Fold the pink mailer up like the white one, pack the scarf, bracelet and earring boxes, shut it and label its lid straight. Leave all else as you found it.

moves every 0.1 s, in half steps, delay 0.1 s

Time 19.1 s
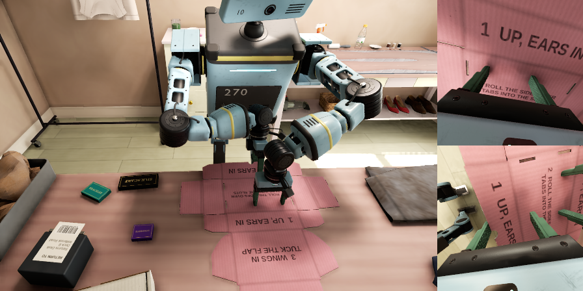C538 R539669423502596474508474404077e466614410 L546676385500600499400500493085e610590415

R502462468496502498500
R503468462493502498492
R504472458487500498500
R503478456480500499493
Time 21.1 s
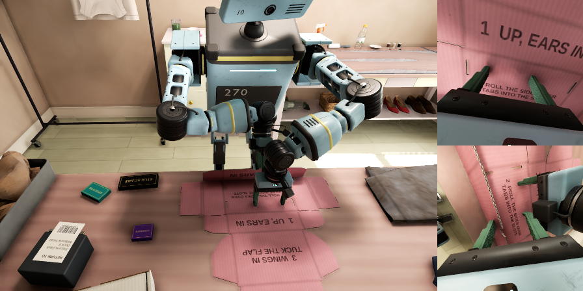C538 R540660409503591458506458410065e466607408 L546676386500600499400500493085e611590415

R496484531518500502500 L515436508
R494466520511500500500 L525420515500506500490e535444511
R471466513508500500500 L532434522499528499500
R439480511511500500493 L535456528497550497484
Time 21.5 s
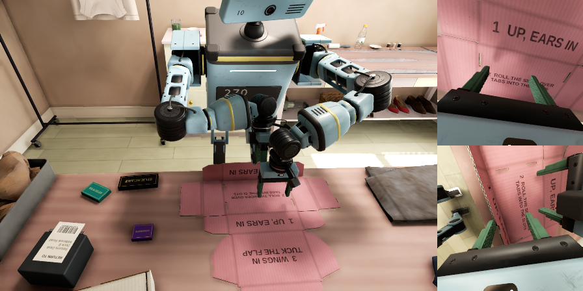C538 R539655415503595469507469405064e463606408 L550662388500600499400500498076e618580417

R418496509513500502500 L537470534497560497500
R408508507513500502488 L544474538499562496491
R404512506513500502500e394496528 L548474543499564496500
R402512507513500502494e393492538 L545474542497564497492
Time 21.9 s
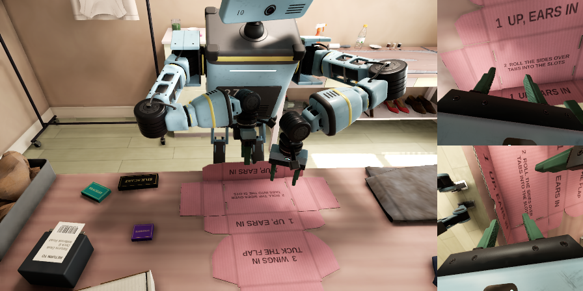C538 R520654417502598478507478403051e442605412 L559655396502600497409503542058e629575422

R402512507513500502500 L544478544497562497500
R405512507513500502500 L542482545497562497494e546480531
R423510506510500502500 L539492551497562494500
R448506503507502502500 L534502556497562494500
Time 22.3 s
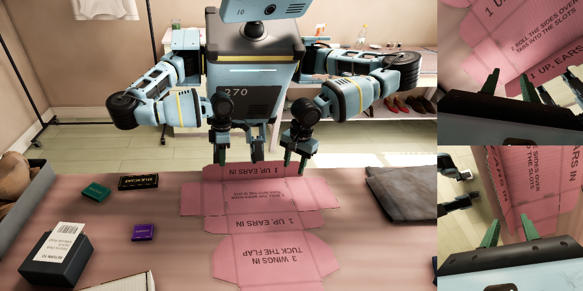C538 R499657419501599487507487401045e421604423 L569651406502600493439507579044e640571429

R472504502 L529518566497562497500
R492502500500500500497 L525528570497560497500
L518528560500548497500e517508512
L509520541499534499497
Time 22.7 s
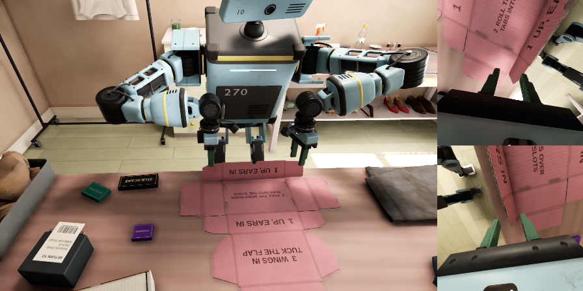C538 R494657419501599489507489401042e417604426 L575655420501599490481510598044e646573433

L504510521499518499497
L501506510500506500497
hold
hold
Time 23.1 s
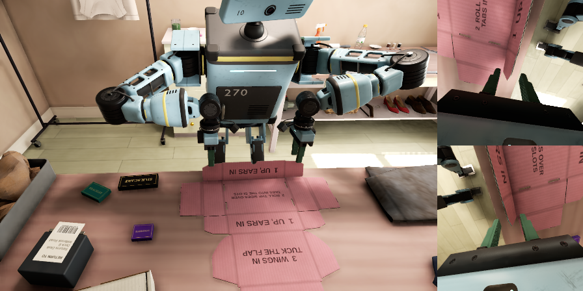C538 R494657419501599489507489401042e417604426 L576657424501599489493511599041e647574433

L500500500501500499500
hold
L500500500500500500500
hold
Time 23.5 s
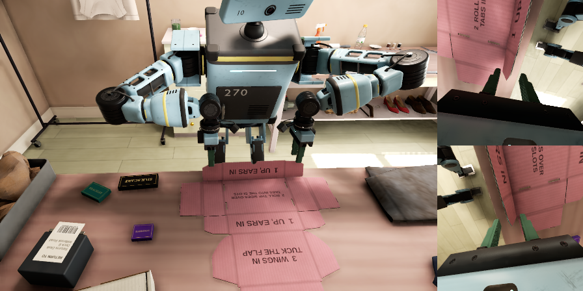C538 R494657419501599489507489401042e417604426 L576657424501599490493511599041e647573433

L500500500
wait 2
R499516496494500500495 L502512490494500500497
R499534490486500500490 L502524482489498500500
R498540489482498498500 L502534484483498499494
R499540490482498498494 L502540490479500498488
